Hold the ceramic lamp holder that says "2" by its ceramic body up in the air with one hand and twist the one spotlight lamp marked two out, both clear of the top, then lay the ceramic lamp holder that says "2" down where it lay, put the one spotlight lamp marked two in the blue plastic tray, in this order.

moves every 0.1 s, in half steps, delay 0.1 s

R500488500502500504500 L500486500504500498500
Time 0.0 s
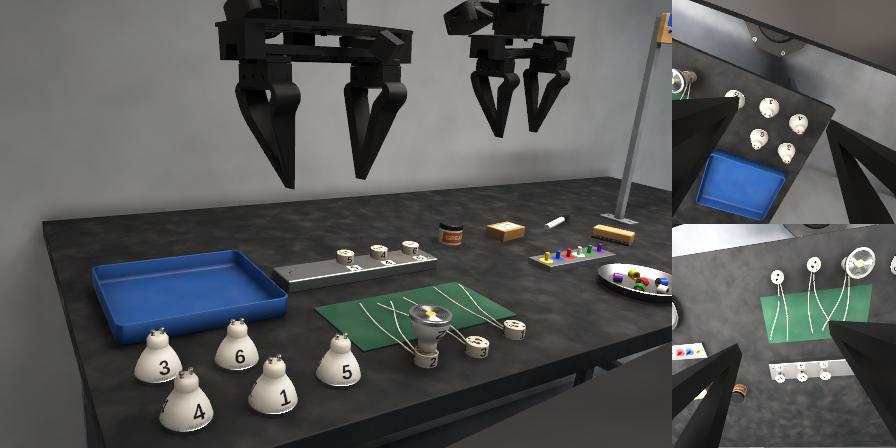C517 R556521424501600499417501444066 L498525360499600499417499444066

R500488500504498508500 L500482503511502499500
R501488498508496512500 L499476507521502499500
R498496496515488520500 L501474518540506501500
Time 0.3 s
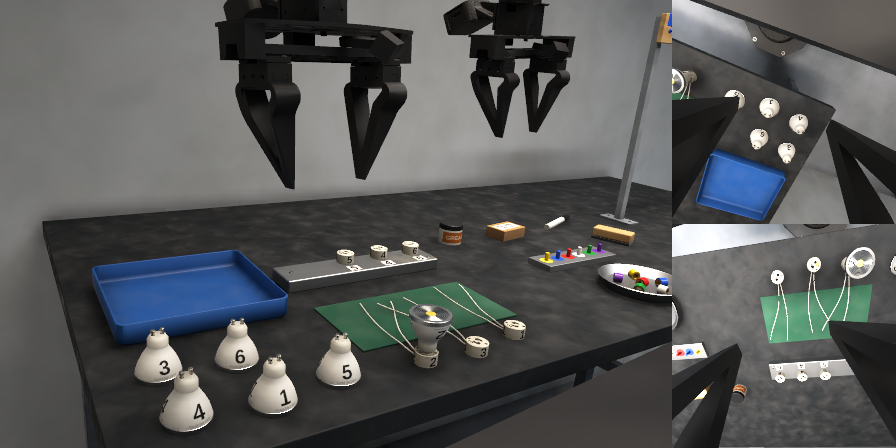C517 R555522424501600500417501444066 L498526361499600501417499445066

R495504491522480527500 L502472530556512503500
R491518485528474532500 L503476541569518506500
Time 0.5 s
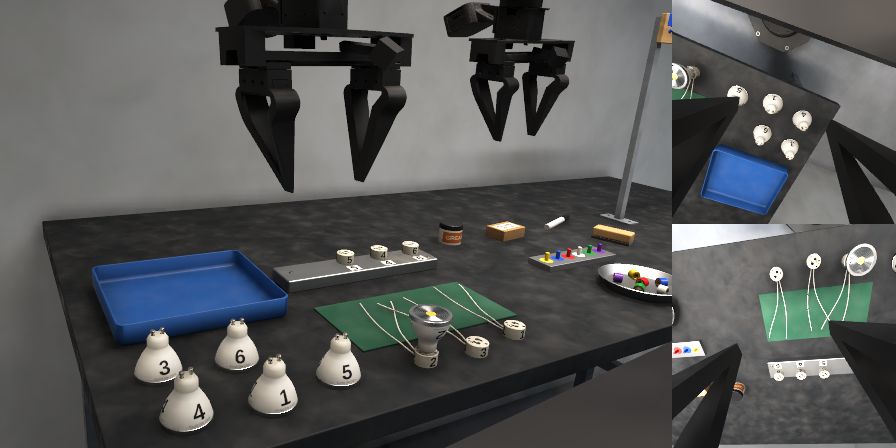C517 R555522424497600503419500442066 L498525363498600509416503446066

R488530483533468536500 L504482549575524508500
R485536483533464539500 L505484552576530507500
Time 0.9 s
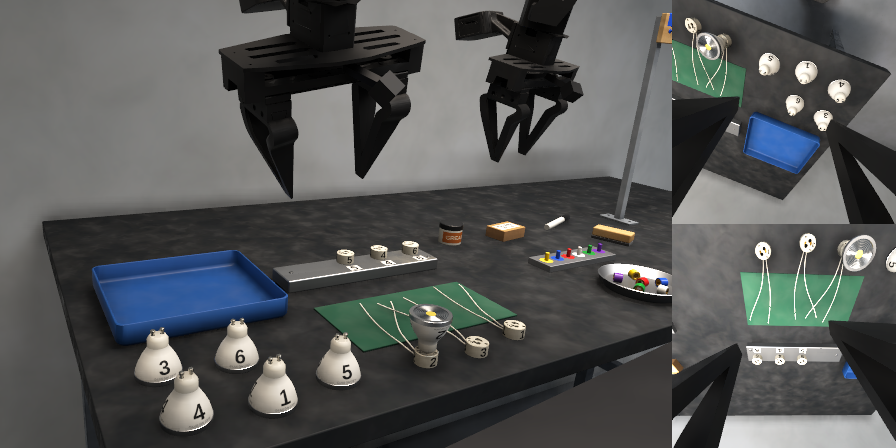C517 R553531421477595519432498426066 L499526371498587549408517464066

R484538482531458538500 L504478557572542506500
R481538479529456538500 L507484556567546505500
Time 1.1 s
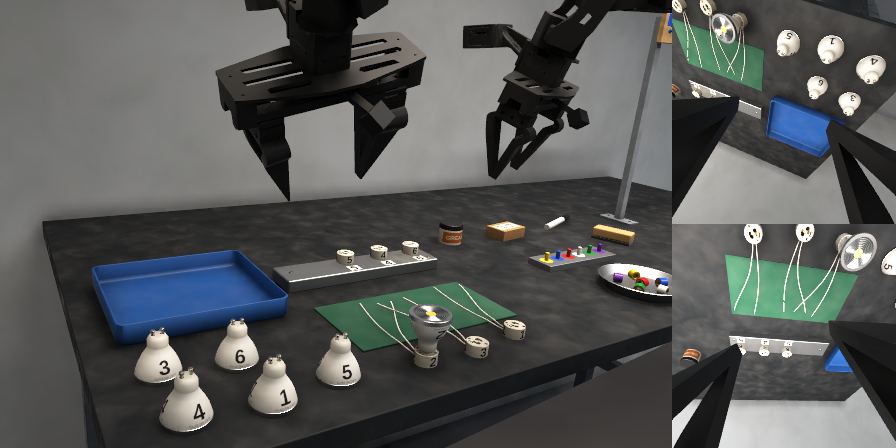C517 R552535420466591524441499419066 L500527376502577564405521478066

R481538479527454537500 L508490555562548506500
R482542478525454535500 L509496550554548502500
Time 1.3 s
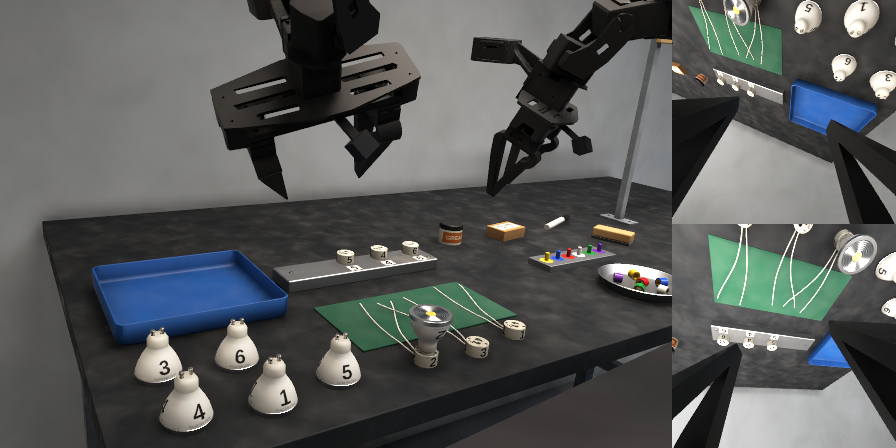C517 R551539419458587525449500414066 L500528379508568573403521490066

R482548478522454533500 L511496544547548502500
R483552476519456531500 L512498540540546498500
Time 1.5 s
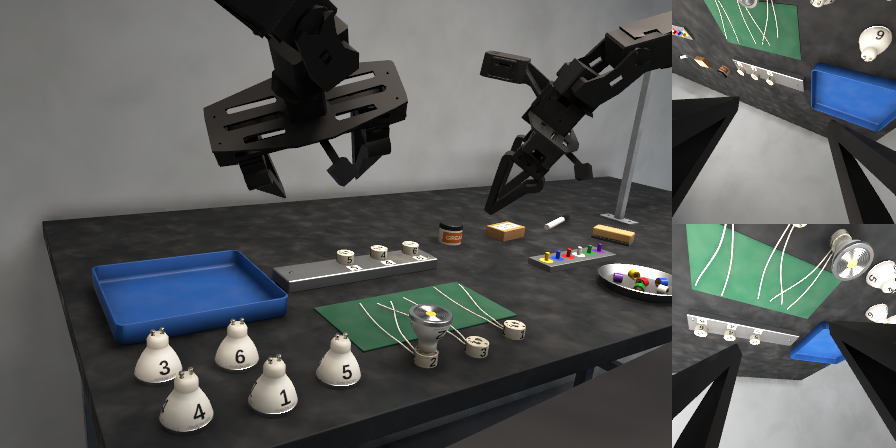C517 R549545417446580524462503407066 L501528384519555581403521509066

R484550475515456527500 L512500540534544499500
R486548476511460524500 L512496540532544498500
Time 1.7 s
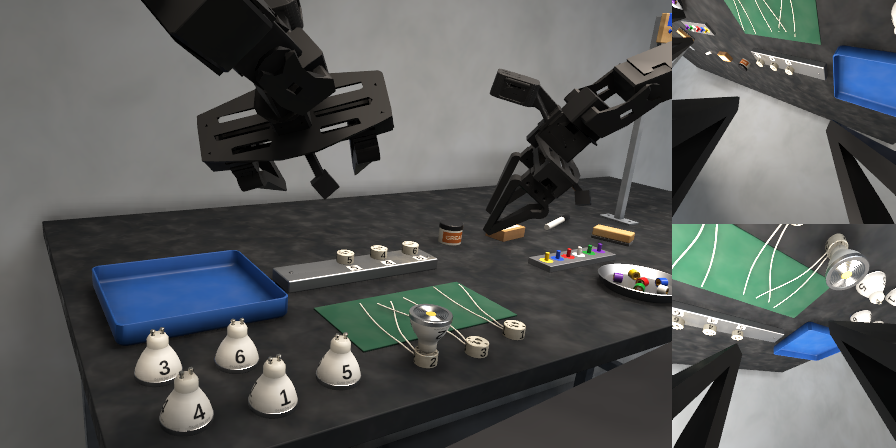C517 R548548415439576522471504405066 L502529387527549583404520520066

R489548479508462522500 L515488542532548495500
R489544479504464521500 L515484545532552492500
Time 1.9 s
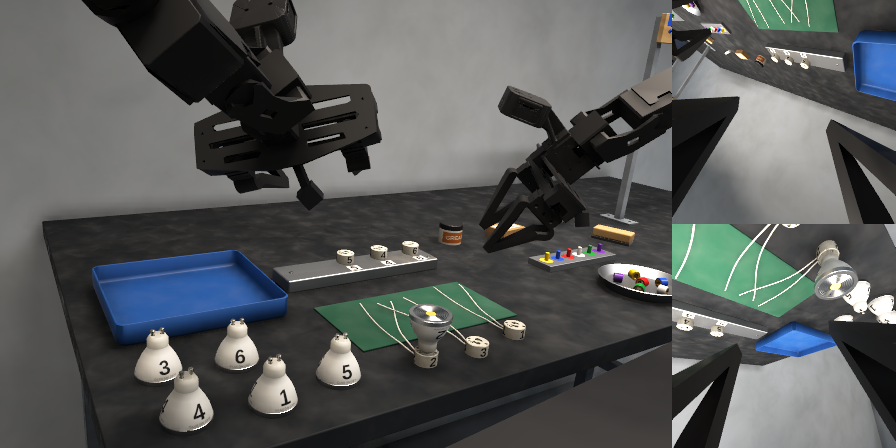C517 R547552414432572517481506402066 L503529390537542583407518532066

R487544477501464521500 L515486545532560492500
R485548473498464522500 L517484546533566493500
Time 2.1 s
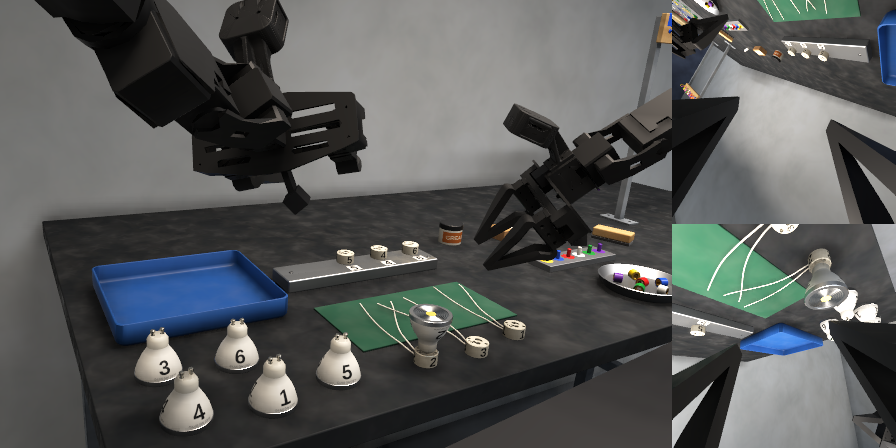C517 R546557411426567509493506400066 L504529394553533578415517550066

R485552473495462522500 L515486545533570490500
R481554472493464522500 L512488543532574492500
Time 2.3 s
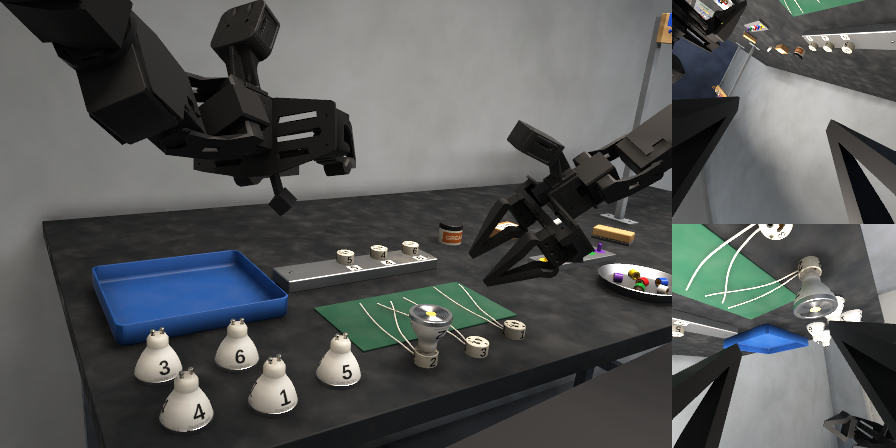C517 R545561409422562501503505400066 L505530398567526569426514566066

R474554475488470521500 L510488539532576492500
R471552479489478517500 L510488533532574495500
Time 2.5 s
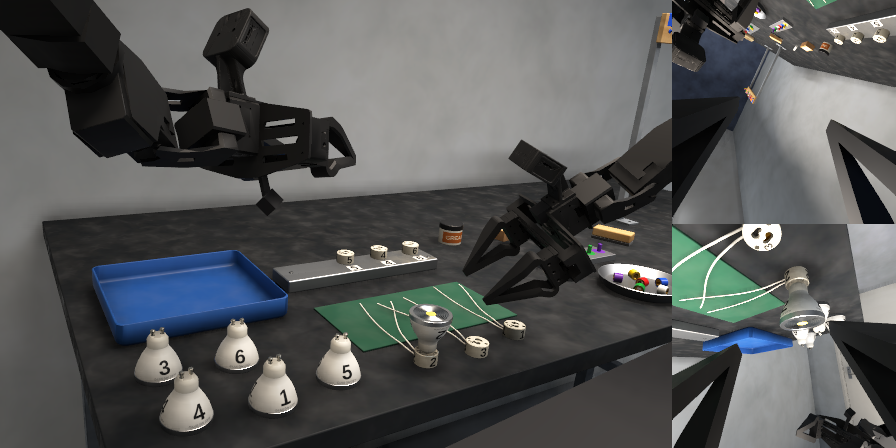C517 R543566407419558492512503401066 L506530401581520556442510581066

R468552485493488512500 L508488529532572498500
R469542491 L505490522530562501500
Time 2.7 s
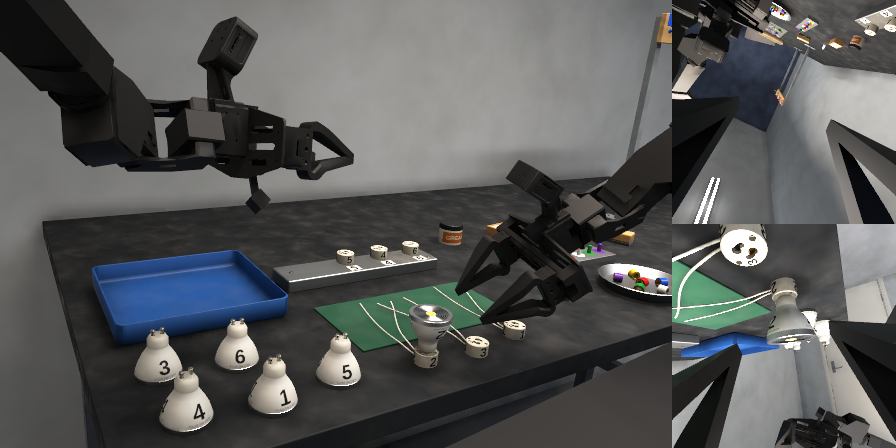C517 R542570406418556487516501401066 L506530403588516544454505589066

R470528496 L502490514526550503500
R477514497 L498488509519532502500
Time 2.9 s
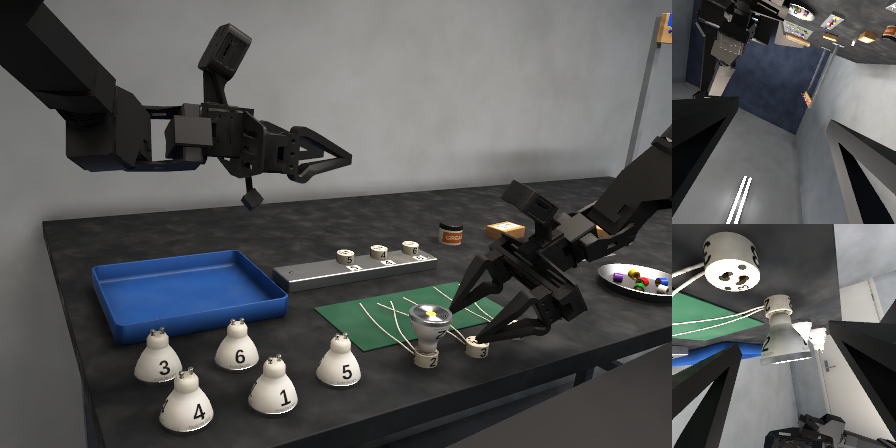C517 R540575405418555486517501401066 L507531405595513529471498596066

R481502498
hold
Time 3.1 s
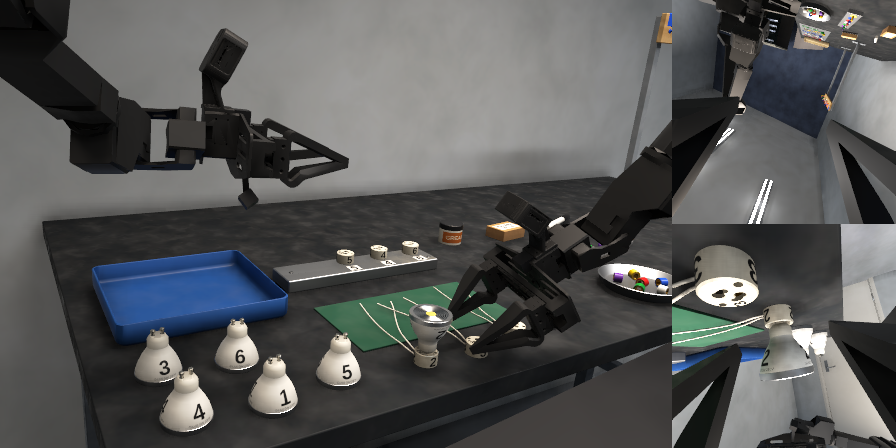C517 R540577405418555486517501401066 L507532405597513521479494598066

hold
R487488500
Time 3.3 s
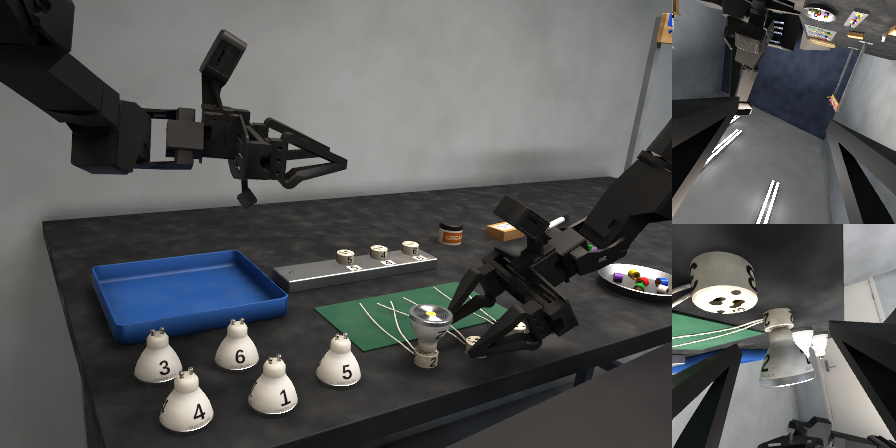C517 R539577405418555486517500401066 L507532405597513520481494598066

R484490500
R477494500498500506500
R464500500497500508500
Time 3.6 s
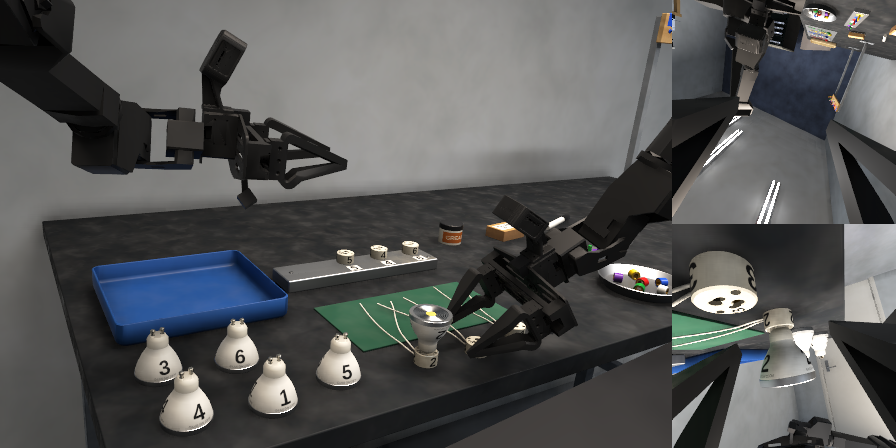C517 R539577405418555486517500401066 L507532405597513520481494598066

R454506500494500508500
R450510499494500508500
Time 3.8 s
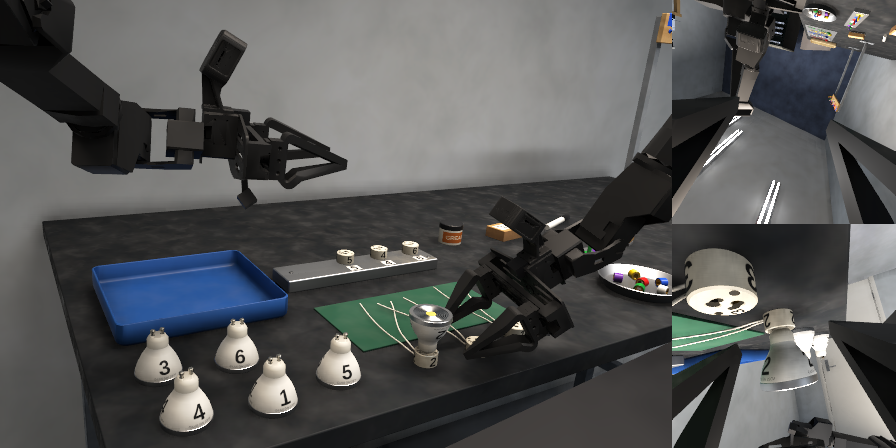C517 R537579405417554486517500401066 L507532405597513520481494598066

R448510497494500508500
R454508497495500509500
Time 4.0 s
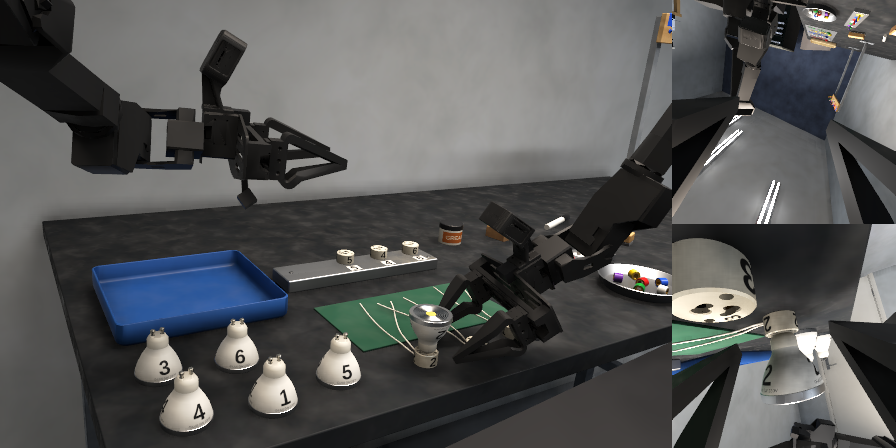C517 R533581405417553485517498401066 L507532405597513520481494598066

R464504497
R473496499497500508500
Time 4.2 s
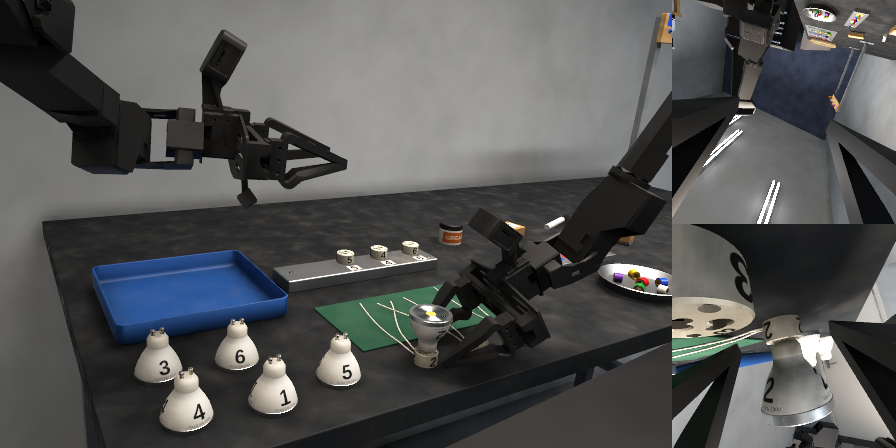C517 R531582405416552484516496401066 L507532405597513520481494598066

hold
hold
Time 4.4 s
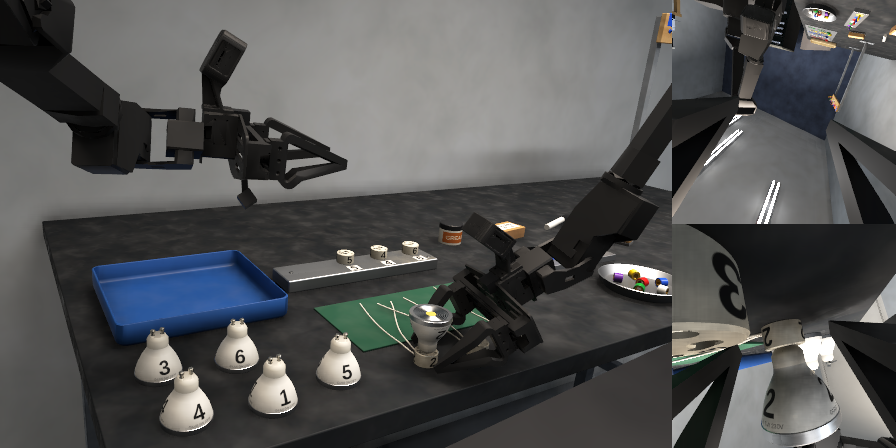C517 R530583405416552484516496401066 L507532405597513520481494598066

R487488500
R489488501499500504460
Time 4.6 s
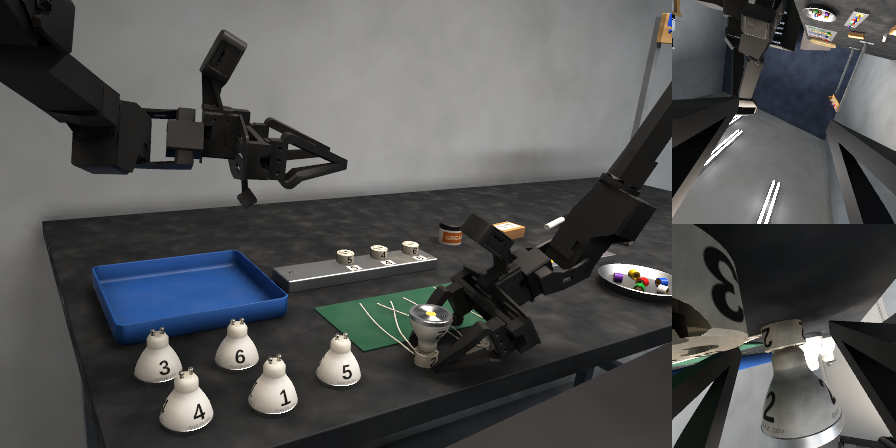C517 R530583405416551484517496401066 L507532405597513520481494598066

R490488500499500504460
R490488500501500506460
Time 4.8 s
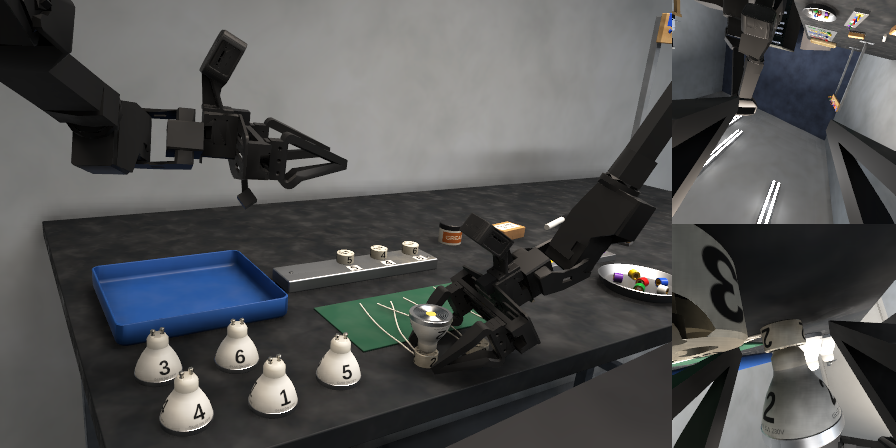C517 R530583405416551484516496401051 L507532405597513520481494598066

R489488501502500504479
hold
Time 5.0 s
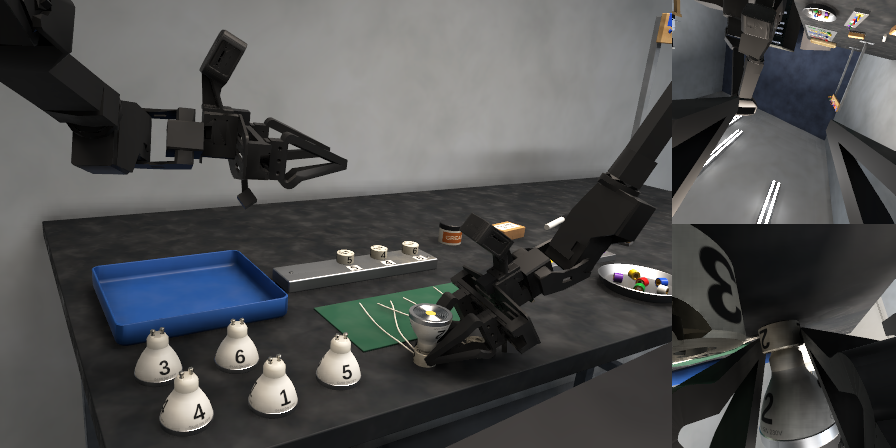C517 R530583405416551484516496401027 L507532405597513520481493598066

R490488500
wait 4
R490486500
R492476501
R494460501
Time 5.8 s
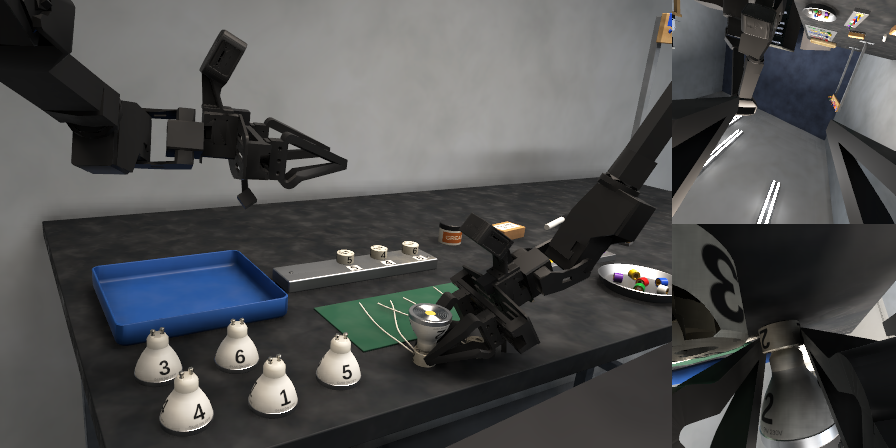C517 R530583405416552484516495401027 L507532405597513520481493598066

R494436501502498504500
R490410503502496507500
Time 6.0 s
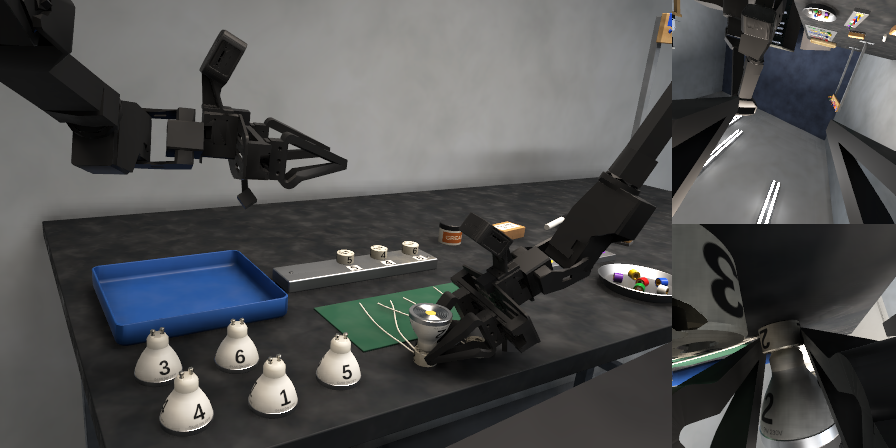C517 R530580405416552484517495401027 L507532405597513520481493598066

R488398506502490507500 L506480505
R487398510503484505500 L517482508
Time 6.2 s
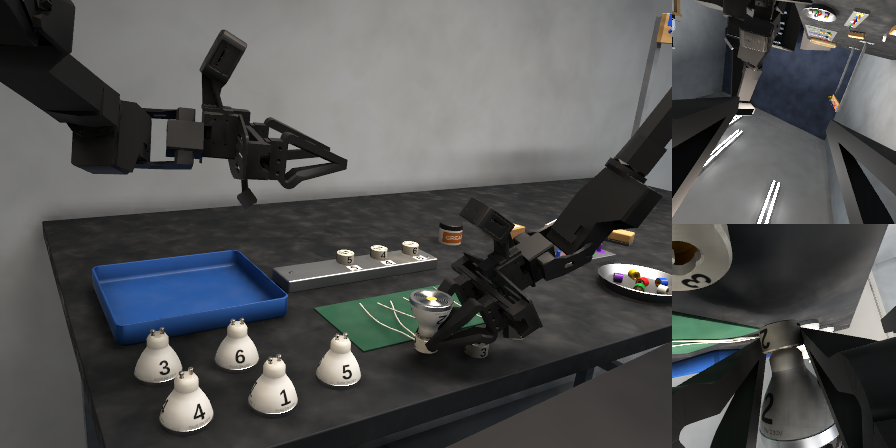C517 R530574404417553481519494402027 L507532405597513520481494598066

R482398516506476505500 L530484514
R479398517509468505500 L548488517504500498500
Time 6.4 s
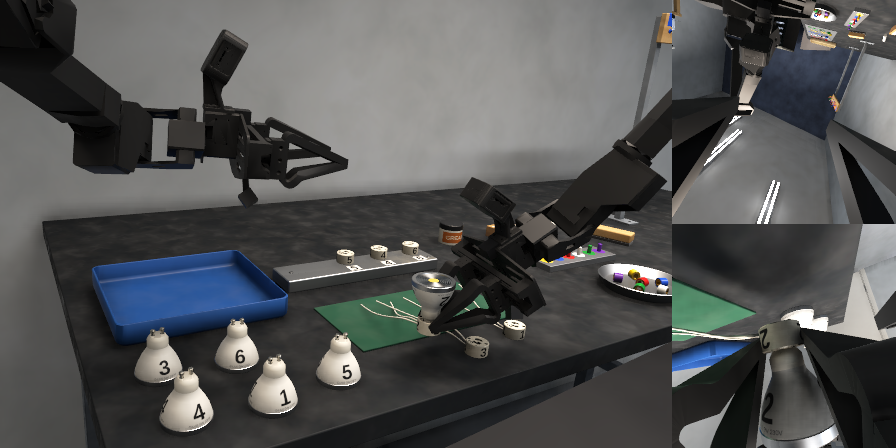C517 R529570405418553477523493403027 L508532406597513520481494598066

R479398519510462503500 L553490517
R482396519512458501500 L550488514502498497500
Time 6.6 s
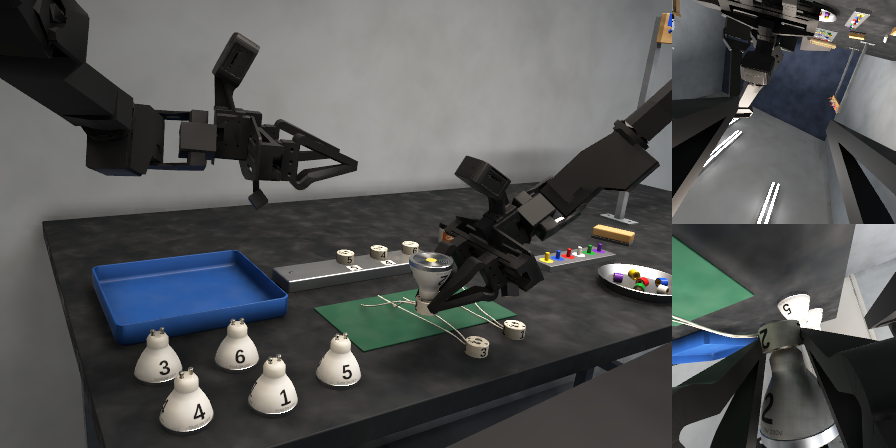C517 R528564406421554471531493405027 L512533407597513520481494598066

R485398522511454499500 L534486512
R489404524514452496500 L518482509
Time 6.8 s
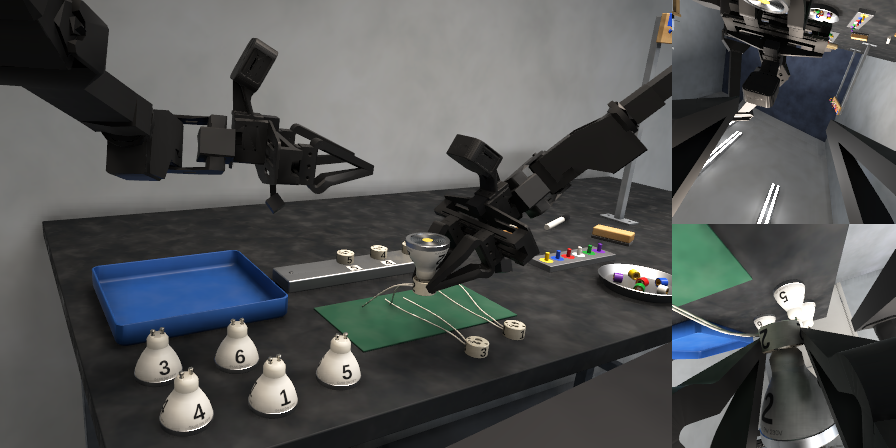C517 R527558407426556463541493409027 L516533408597513520481494598066

R493416525513454493500
R497428523512462494500
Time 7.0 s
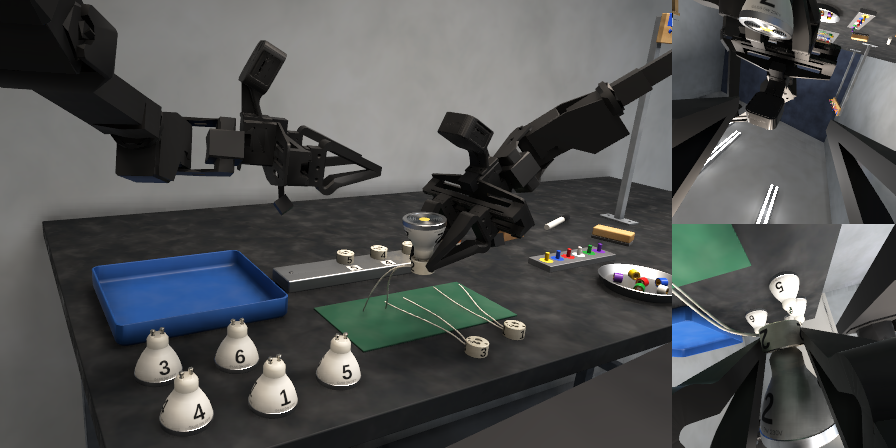C517 R527553409433559455552493415027 L516534408597513520480494598066

R498448519508474496500
R497468510506486499500
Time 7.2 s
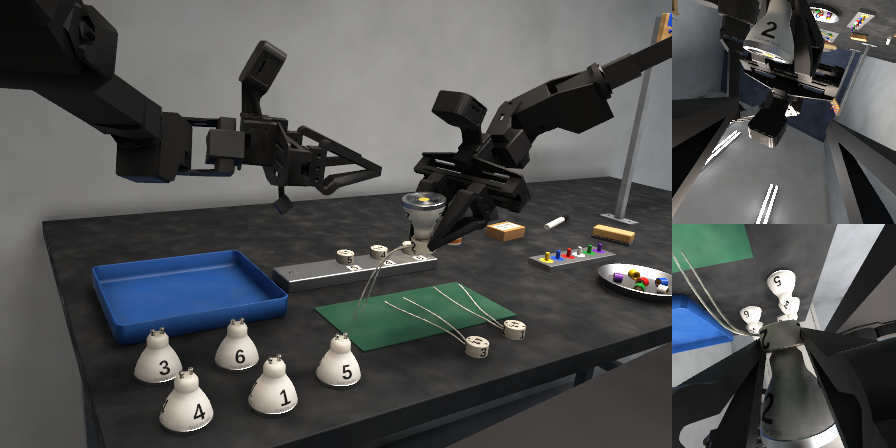C517 R528548411440562450560494420027 L516534408597513520480494598066

R495478506
hold
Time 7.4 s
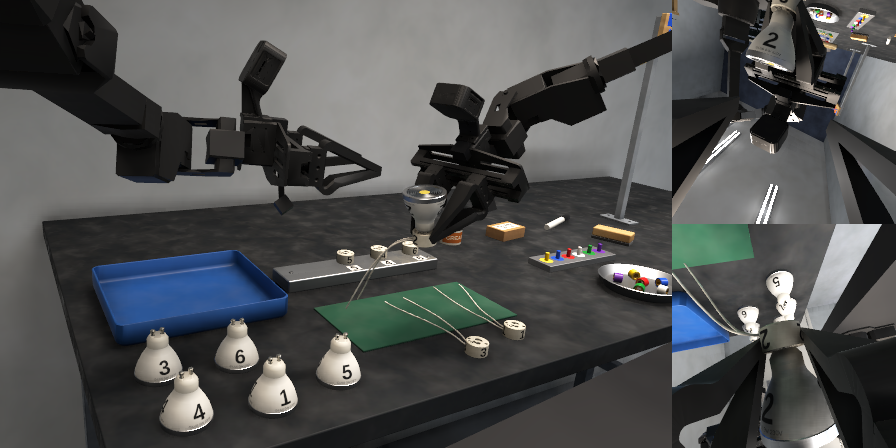C517 R528548411441563450561494421027 L516534408597513520480494598066

hold
hold
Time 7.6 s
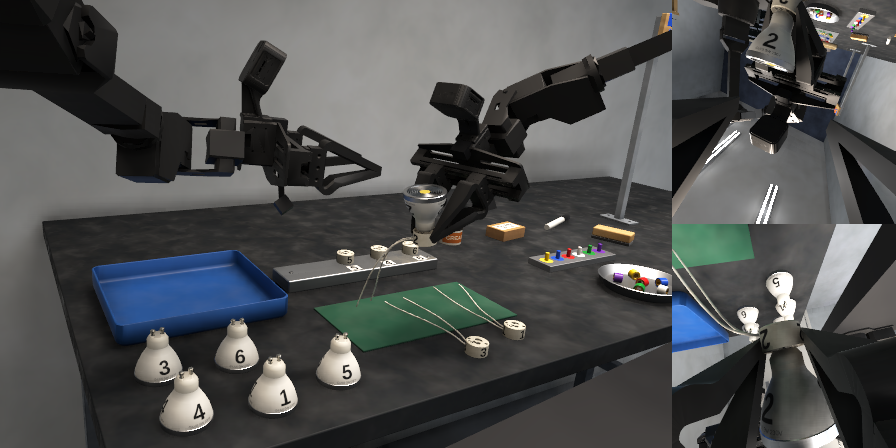C517 R528548411441563450561494421027 L516534408597513520480494598066

hold
hold
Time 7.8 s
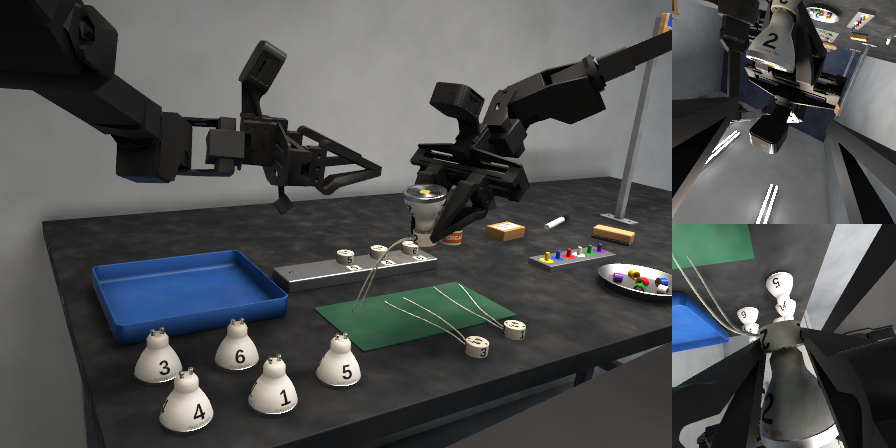C517 R528548411441563450561494421027 L516534408597513520480494598066

hold
hold
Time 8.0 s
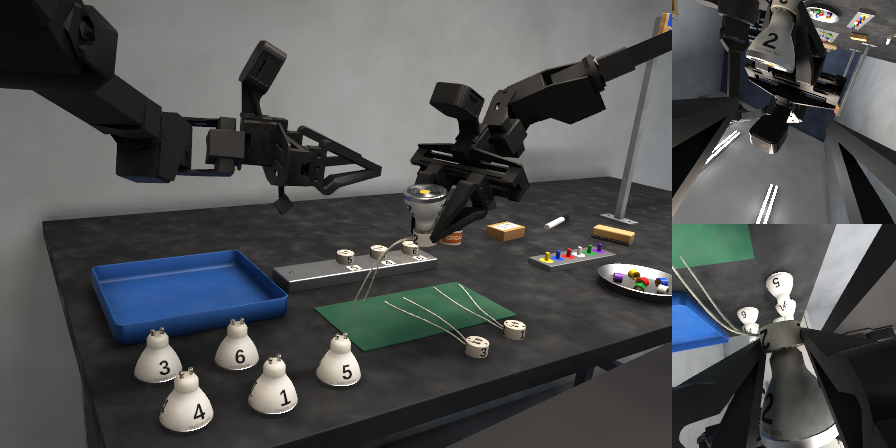C517 R528548411441563450561494421027 L516534408597513520480494598066

hold
hold
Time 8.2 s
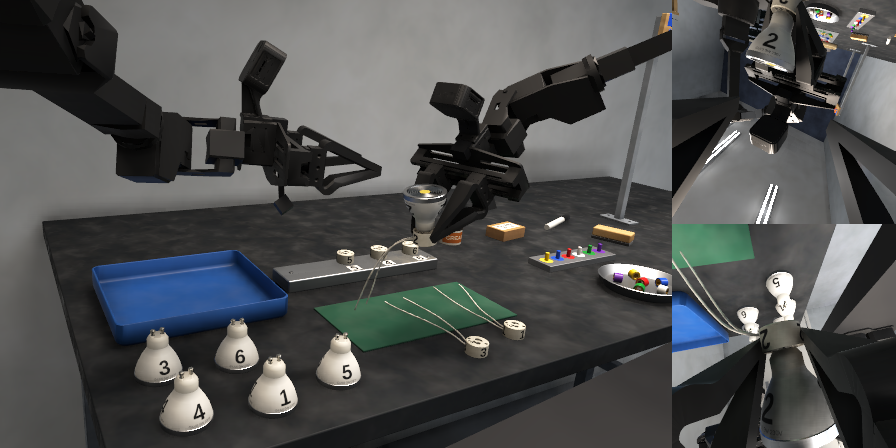C517 R528548411441563450561494421027 L516534408597513520480494598066

hold
hold
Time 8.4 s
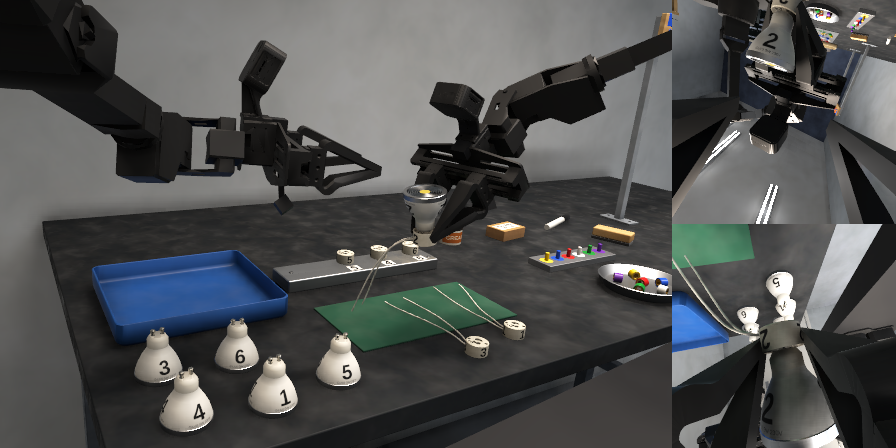C517 R528548411441563450561494421027 L516534408597513520480494598066

hold
hold
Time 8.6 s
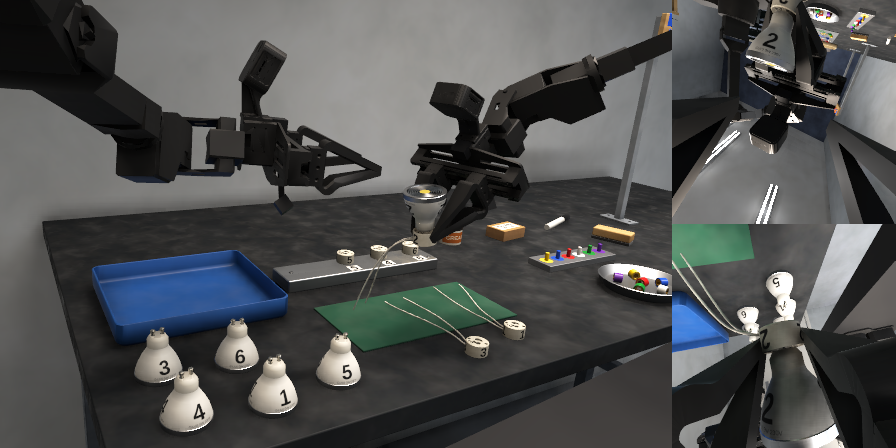C517 R528548411441563450561494421027 L516534408597513520480494598066

hold
hold
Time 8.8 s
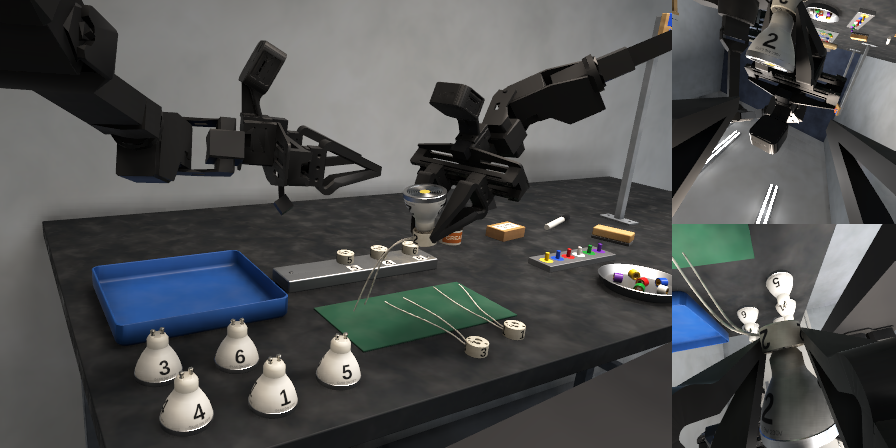C517 R528548411441563450561494421027 L516534408597513520480494598066

L510488500
L520500498506500499500
L537512491508500499500
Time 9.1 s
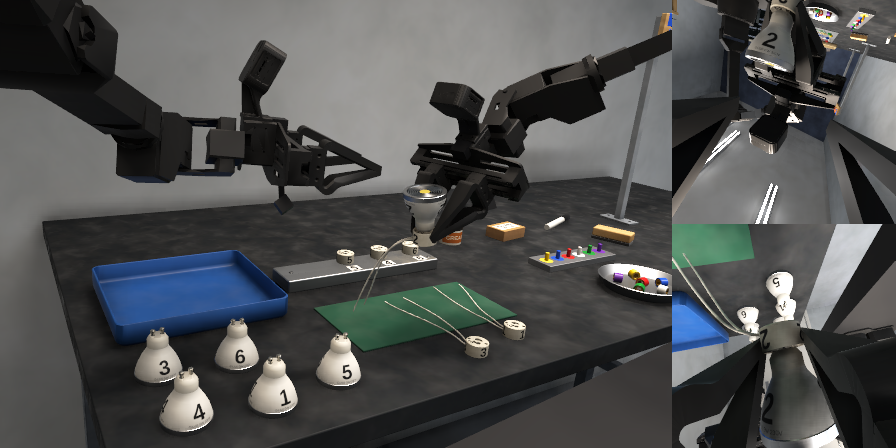C517 R528548411441563450561494421027 L517534408597513521480493598066

L552522485512500501500
L563518488513500500500
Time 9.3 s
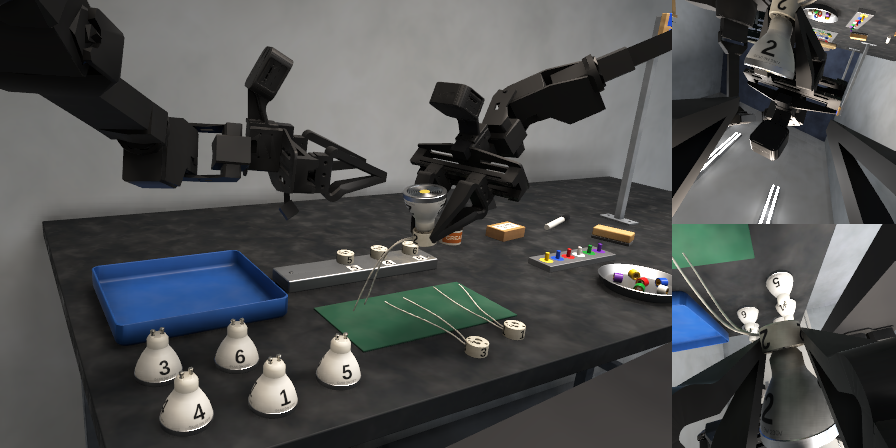C517 R528548411441563450561494421027 L520536407597513521480491598066

L566510494513500500500
L563502501
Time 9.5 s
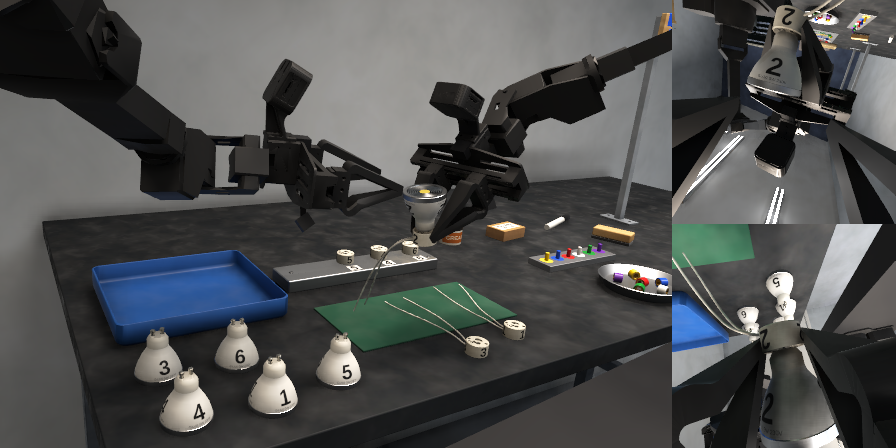C517 R528548411441563450561494421027 L525539406597513521481487597066

L557496509
L547488512
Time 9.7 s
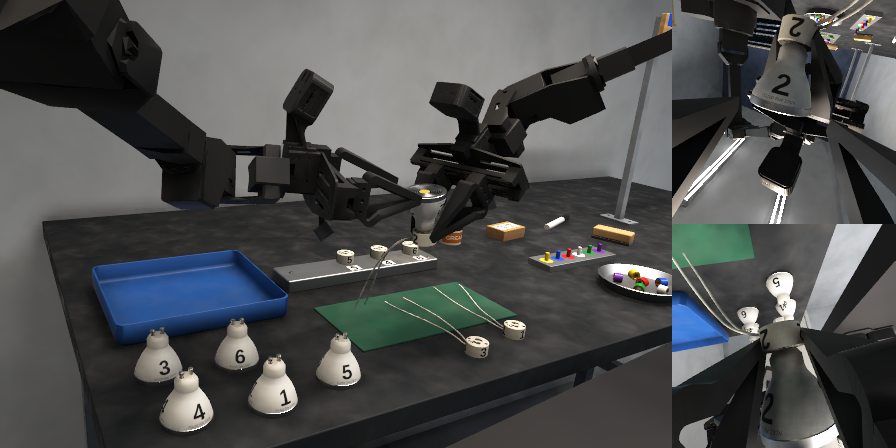C517 R528548411441563450561494421027 L531541406597513521481487597066

L534482512
L521480509
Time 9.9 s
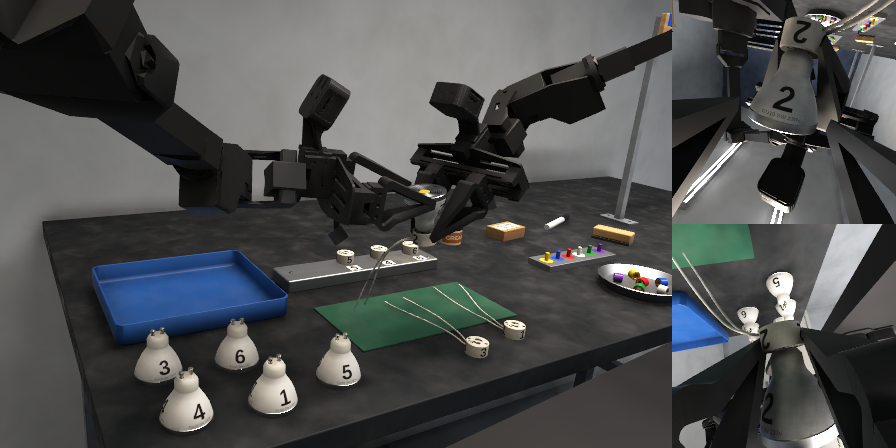C517 R528548411441563450561494421027 L534541407597513521481487597066

hold
hold
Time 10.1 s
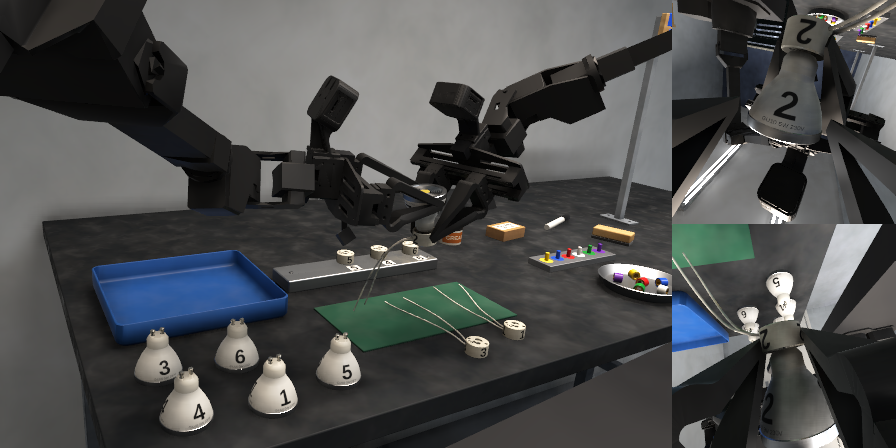C517 R528548411441563450561494421027 L534541407597513521481487597066

hold
L500468503504500495480
L500458500506500492460
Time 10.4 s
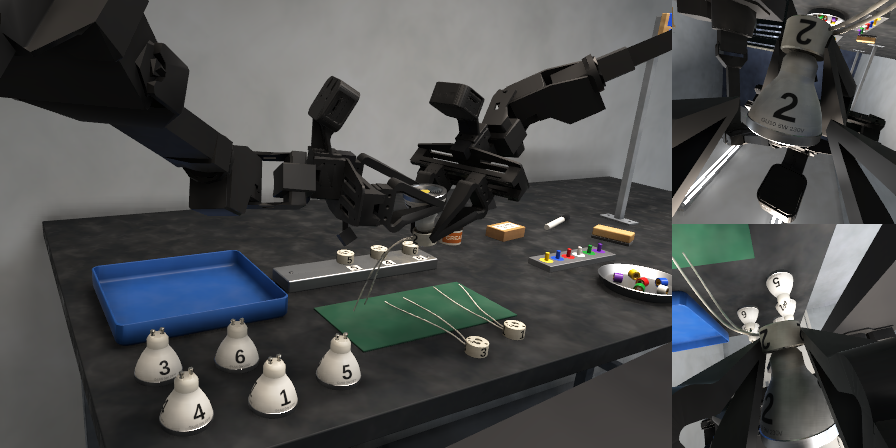C517 R528548411441563450561494421027 L534541407597513521481487597066

L501454498505502491460
L501450496506502489490
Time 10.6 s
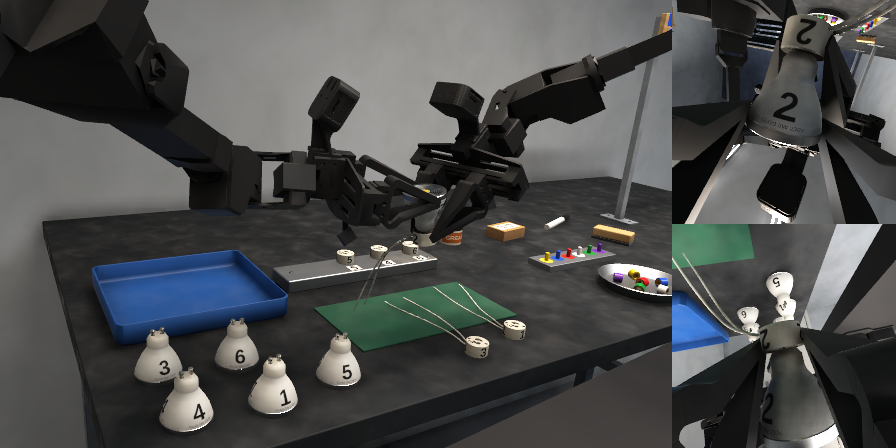C517 R528548411441563450561494421027 L534541407597513521481487597049

L502450497505502491490
L504450498506500492490
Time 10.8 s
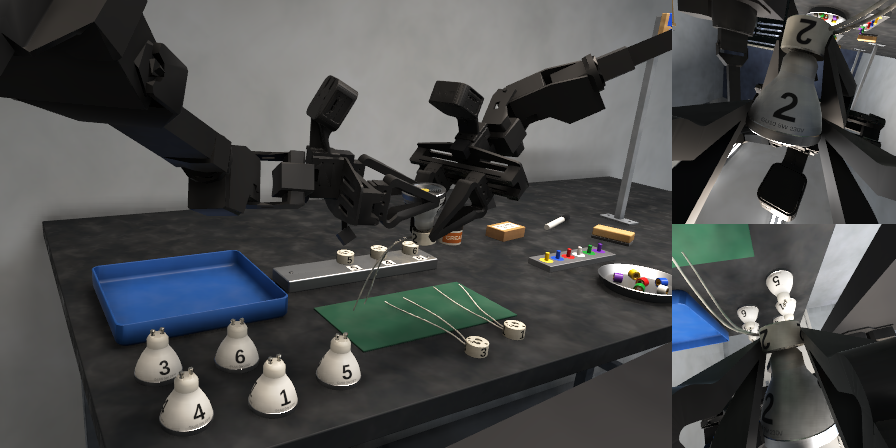C517 R527548411440563450561494421027 L534541407597512521481487597048

R499482502503502505500 L506444499507490491500
R502478501503504505500 L504440501509478489500
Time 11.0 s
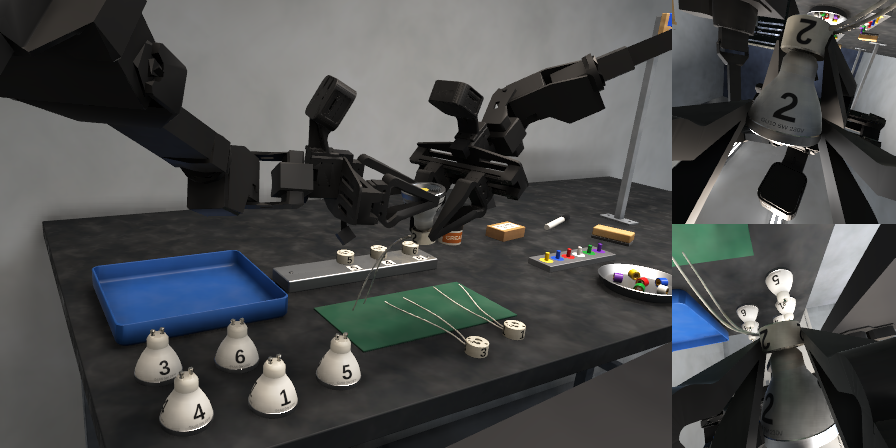C517 R527548411441563450561494421027 L534541407597512521480487597049

R502474501503506505500 L504438501506464489500
R500470500502510507500 L502438501503454487500
